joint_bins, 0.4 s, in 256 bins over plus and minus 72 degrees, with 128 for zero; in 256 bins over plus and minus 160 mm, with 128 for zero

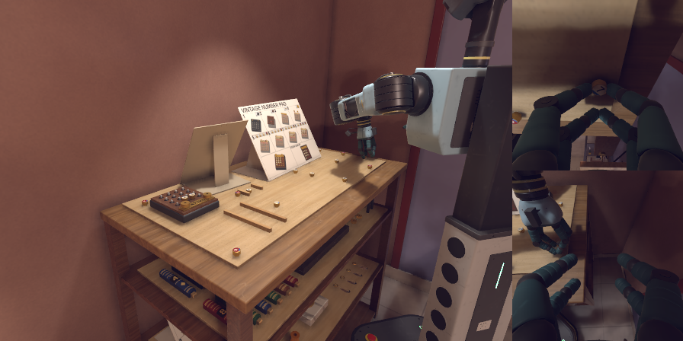R joints 104 84 -117 135 -124 30 -59, 481 -193 149, 65 46 -61, 58 -82 0, 49, tips 19 -32 131, 19 32 131, -19 32 131, -19 -32 131. L joints 72 4 -78 55 -96 88 -2, 515 -18 29, -19 -16 -97, 65 -76 0, 14, tips 18 17 131, 19 -13 131, -19 -4 129, -19 8 129. Torso joints 745. Base. Camera -672 802 418, 92 -22 -33, -23 -97 0

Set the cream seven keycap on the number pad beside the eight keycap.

128 128 128 128 128 128 128 110 128 128 128 128 128 128 128 128 128 128 128 128 128 134 128 138 128 130 136 0 128 128 128 128 129 127 128 129 128 128 128 128 128 128 128 128
